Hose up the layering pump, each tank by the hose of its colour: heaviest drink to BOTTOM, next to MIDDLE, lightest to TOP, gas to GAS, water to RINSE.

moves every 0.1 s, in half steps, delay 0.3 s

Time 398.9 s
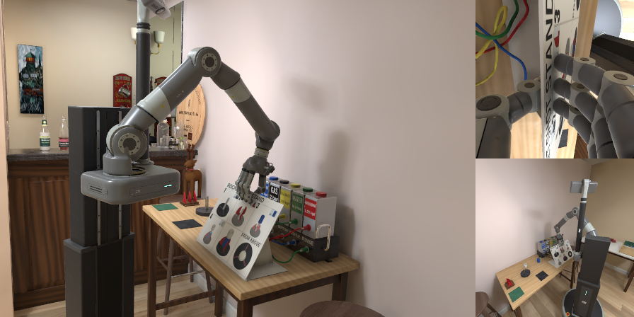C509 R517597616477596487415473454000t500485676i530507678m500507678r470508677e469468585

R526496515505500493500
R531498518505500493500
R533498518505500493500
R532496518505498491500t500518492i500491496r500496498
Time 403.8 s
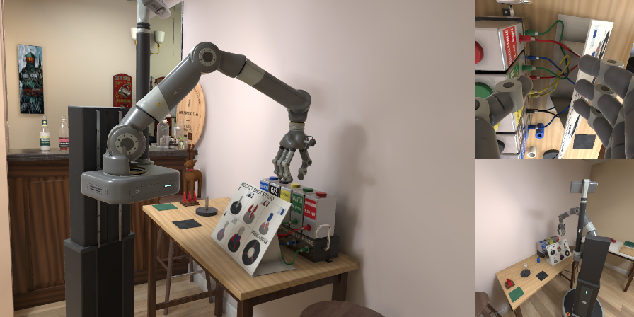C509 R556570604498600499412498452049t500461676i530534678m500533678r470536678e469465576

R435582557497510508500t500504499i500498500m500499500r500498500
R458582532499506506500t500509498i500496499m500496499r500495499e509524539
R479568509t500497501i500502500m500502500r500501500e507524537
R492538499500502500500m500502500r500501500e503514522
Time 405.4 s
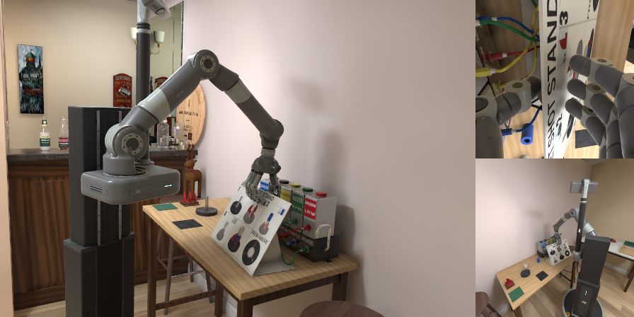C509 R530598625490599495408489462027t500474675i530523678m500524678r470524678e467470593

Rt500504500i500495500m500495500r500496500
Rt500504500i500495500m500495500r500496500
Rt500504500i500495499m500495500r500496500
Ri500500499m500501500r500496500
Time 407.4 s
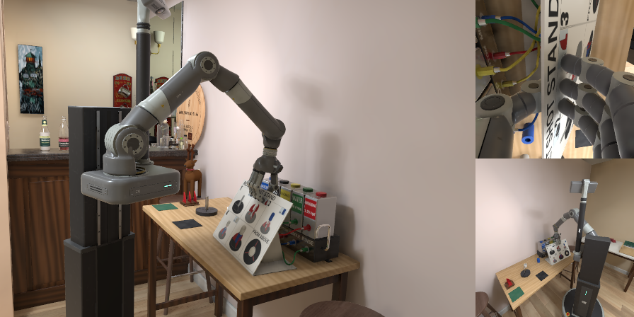C509 R533597626489599495409488460001t500491675i530515678m500515677r470516677e468473596

R519498510
R517500510502498498500
R513500506
hold
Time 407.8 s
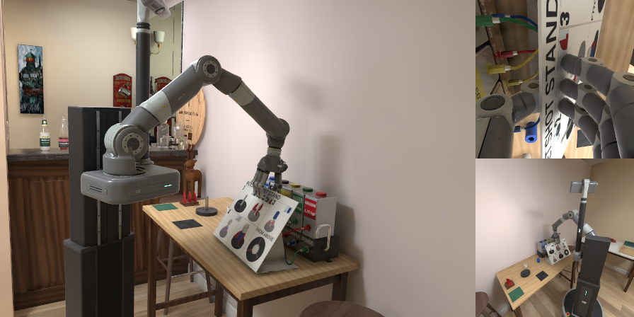C509 R537597628488599494410487458001t500490675i530515678m500515677r470516677e470475598

hold
R502500500503500494500
R500500498505502489500
R498500496506502487500
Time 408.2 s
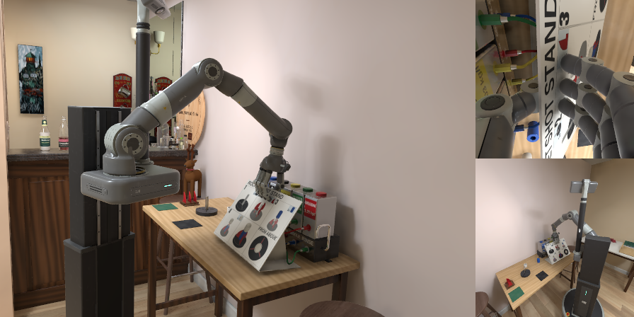C509 R539597630488599494410487458001t500490675i530515678m500515677r470516677e471477598

R498498496506500487500
R498496498504500487500
R498498498505500489500e480482499
R498500498
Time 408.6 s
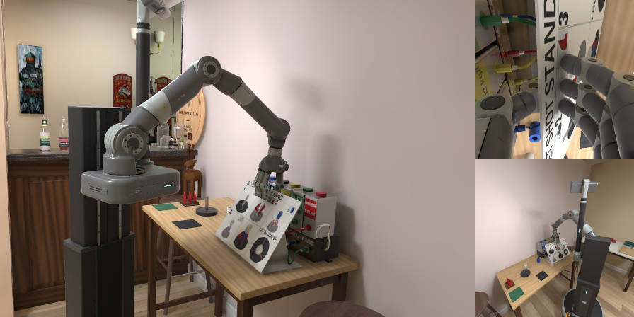C509 R539597629493600497410492458002t500490675i530515677m500515677r470516677e468473597

R498500496e487490506
Re489492507
hold
R500500500
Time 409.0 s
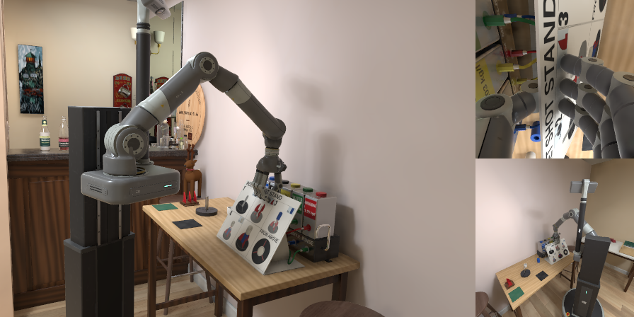C509 R538598629497600499410497457002t500490675i530514677m500515677r470516677e466471597

hold
Rt500512494i500493498m500493498r500493498
R500500498500502498500t500504498i500498499m500498499r500498499
R500502498500502500500t500499500i500501500m500501500r500501500
R500502498500500502500t500498500i500502500m500502500r500502500
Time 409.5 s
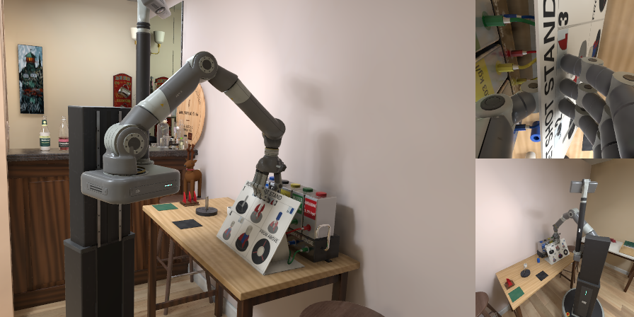C509 R538598628497600499410497457002t500490675i530514677m500515677r470516677e465471598

R500500498499500504500t500497500i500504500m500504500r500503500
R500500498497502506500t500496500i500505500m500505500r500504500
R498500498497502506500t500484500i500513500m500513500r500514500
R498500496t500479500i500517500m500517500r500519500
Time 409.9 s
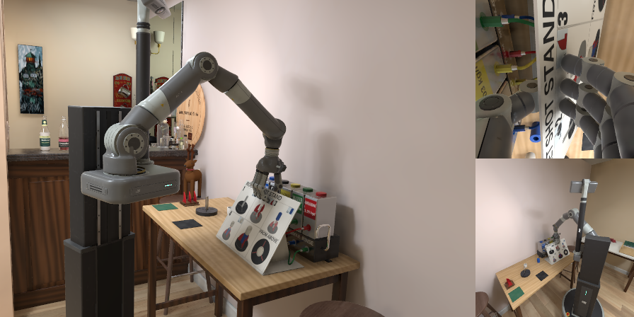C509 R537598628496600498410495458005t500488675i530516678m500516677r470517678e466472598

R497500494t500481500i500512500m500512500r500515500
R498500496500502500500r500506500
R498500498r500499500
R498500498
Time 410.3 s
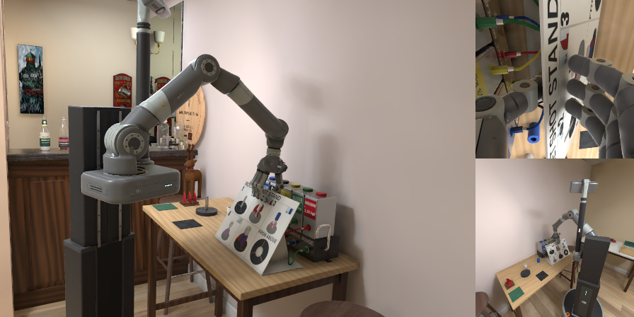C509 R537598628491600496409491459033t500474676i530529678m500530677r470532678e467473599

R498500496
hold
hold
hold
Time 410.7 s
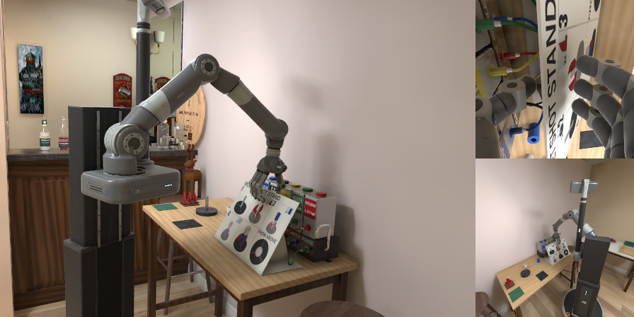C509 R537598627491600496409491459045t500465676i530532678m500533677r470534678e467473599

R502484502t500490500i500510500m500509500r500509500
R507468505t500482500i500518500m500517500r500517500
R511448505
R512434502i500511500
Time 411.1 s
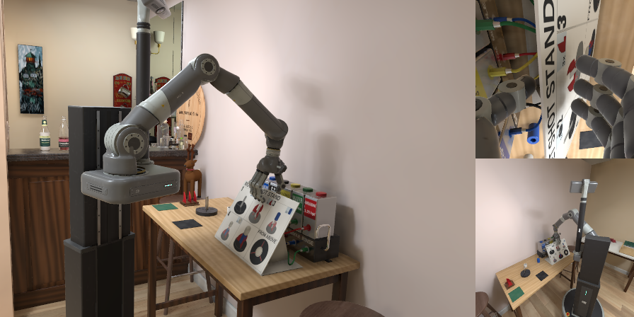C509 R536598627491600496409490459045t500465676i530533678m500533677r470534678e467473599

R523416489502496498500m500504500r500504500
R535406471503492494500
R550410449503492494500
R563428436501492494500
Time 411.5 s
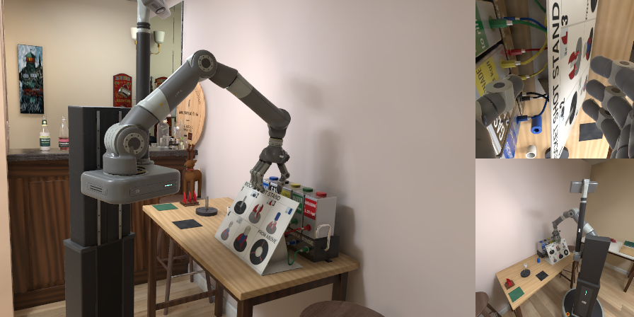C509 R540583627492600497409492458078t500448676i530550678m500550677r470550678e464469596

R574442428501492494500
R572450429503492496500
R559460438503494496500
R545472454501496496500
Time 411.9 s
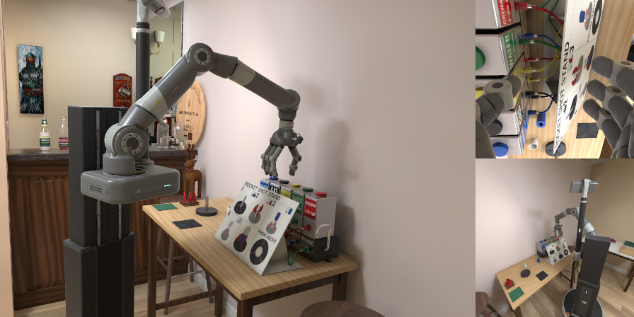C509 R554565614498600498412497452079t500448676i530550678m500550678r470550678e465466588

R525486477
hold
hold
hold
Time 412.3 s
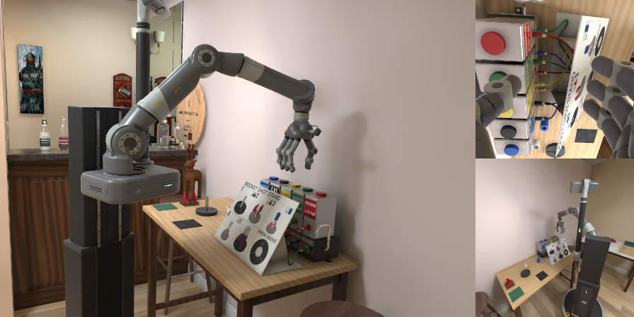C509 R564559604500600500414500449079t500448676i530550678m500550678r470550678e469467584

hold
hold
hold
hold
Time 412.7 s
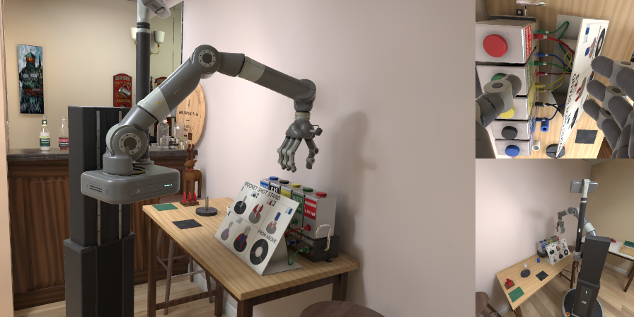C509 R564559604500600500414500449079t500448676i530550678m500550678r470550678e470468584

hold
hold
hold
hold
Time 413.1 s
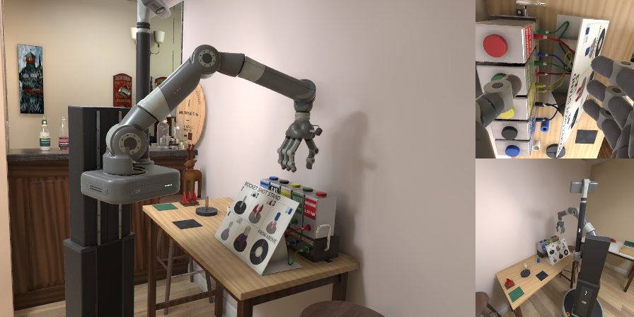C509 R564559604500600500414500449079t500448676i530550678m500550678r470550678e470468584

hold
hold
hold
hold
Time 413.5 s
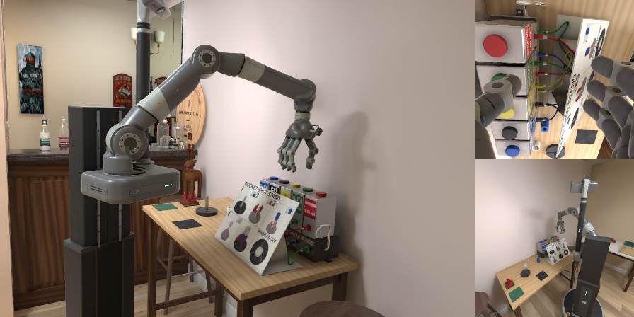C509 R564559604500600500414500449079t500448676i530550678m500550678r470550678e470468584

done
